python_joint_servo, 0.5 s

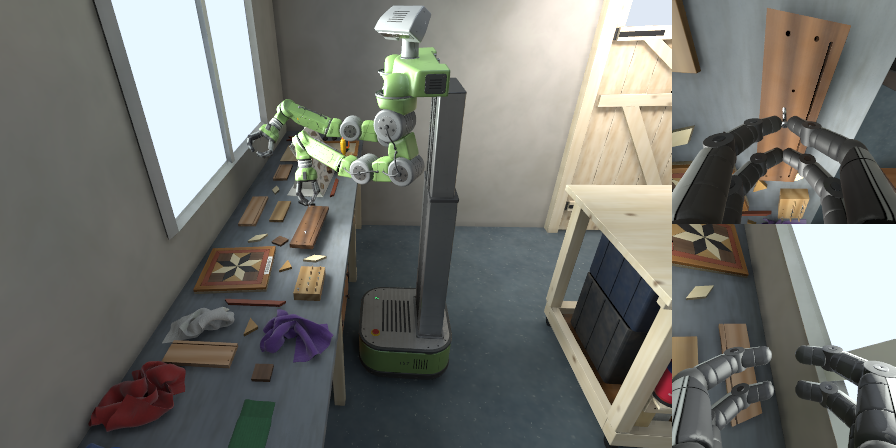R joints 5 5 80 28 65 -91 25, 701 -100 1103, 55 55 -63, 81 -19 55, 20, tips 19 -18 131, 18 18 131, -18 18 130, -18 -18 131. L joints -29 -17 84 41 56 -158 96, 437 56 945, -5 24 -97, -100 -6 4, 4, tips 19 10 146, 18 -10 146, -18 -7 146, -18 5 146. Torso joints 742. Base. Camera 114 1541 1729, 12 -85 -51, -99 -11 -5
right.servo_j([0.084, 0.088, 1.388, 0.482, 1.132, -1.594, 0.441])
right.gripper.move(0.020)
right.move_thumb(0.019, -0.018, 0.131)
right.move_index(0.018, 0.018, 0.131)
right.move_middle(-0.018, 0.018, 0.130)
right.move_ring(-0.018, -0.018, 0.131)
left.servo_j([-0.501, -0.303, 1.461, 0.716, 0.985, -2.754, 1.678])
left.gripper.move(0.004)
left.move_thumb(0.019, 0.010, 0.146)
left.move_index(0.018, -0.010, 0.146)
left.move_middle(-0.018, -0.007, 0.146)
left.move_ring(-0.018, 0.005, 0.146)
torso.move(0.742)
base.move(0.000, 0.000, 0.000)

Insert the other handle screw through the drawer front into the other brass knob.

right.servo_j([0.084, 0.088, 1.387, 0.482, 1.131, -1.593, 0.441])
right.move_ring(-0.018, -0.018, 0.130)
left.servo_j([-0.619, -0.359, 1.436, 0.699, 0.689, -2.570, 1.482])
left.gripper.move(0.000)
left.move_thumb(0.019, 0.007, 0.144)
left.move_index(0.018, -0.004, 0.143)
left.move_middle(-0.018, -0.001, 0.144)
left.move_ring(-0.018, 0.000, 0.144)
